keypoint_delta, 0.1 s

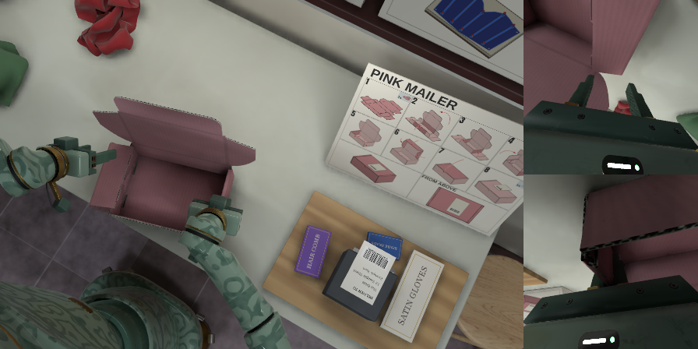R -104 1104 209, 11 87 49, -97 -1 24, 9. L -372 1000 303, 35 84 42, -93 27 24, 58. Base. Camera 1135, -1 97 24, 100 1 0

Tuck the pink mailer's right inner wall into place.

R501517501494501500503501498 L501500501 B500500500
